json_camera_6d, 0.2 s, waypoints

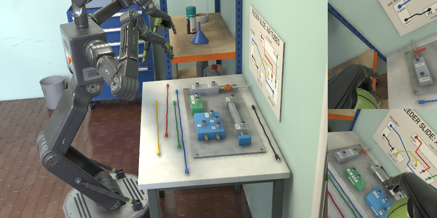R -30 -221 1844, 8 89 46, 92 -24 30, 96, tips 15 -12 123, 21 106 124, 4 106 125, -13 107 122, -28 104 102. L 3 -383 2166, 8 89 46, -92 24 -31, 72, tips 15 12 123, 15 -105 124, 6 -44 75, -10 -40 67, -21 -39 62. Base. Camera 1802, -8 -89 -46
{"right": {"position": [-0.030, -0.221, 1.844], "rotation": [-0.378, -0.398, 0.836, 0.923, -0.236, 0.305], "gripper": 0.096, "thumb": [0.015, -0.012, 0.123], "index": [0.021, 0.106, 0.124], "middle": [0.004, 0.106, 0.125], "ring": [-0.013, 0.107, 0.122], "little": [-0.028, 0.104, 0.102]}, "left": {"position": [0.003, -0.383, 2.166], "rotation": [0.380, 0.397, -0.836, -0.922, 0.237, -0.307], "gripper": 0.072, "thumb": [0.015, 0.012, 0.123], "index": [0.015, -0.105, 0.124], "middle": [0.006, -0.044, 0.075], "ring": [-0.010, -0.040, 0.067], "little": [-0.021, -0.039, 0.062]}, "base": [0.000, 0.000, 0.000]}

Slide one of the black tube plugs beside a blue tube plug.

{"right": {"position": [-0.030, -0.221, 1.844], "rotation": [-0.378, -0.397, 0.836, 0.923, -0.237, 0.304], "gripper": 0.095, "thumb": [0.015, -0.012, 0.123], "index": [0.019, 0.106, 0.124], "middle": [0.004, 0.084, 0.122], "ring": [-0.013, 0.093, 0.122], "little": [-0.028, 0.098, 0.105]}, "left": {"position": [0.003, -0.383, 2.166], "rotation": [0.380, 0.396, -0.836, -0.922, 0.237, -0.306], "gripper": 0.072, "thumb": [0.015, 0.012, 0.123], "index": [0.015, -0.106, 0.124], "middle": [0.006, -0.044, 0.075], "ring": [-0.011, -0.040, 0.067], "little": [-0.021, -0.039, 0.060]}, "base": [0.000, 0.000, 0.000]}
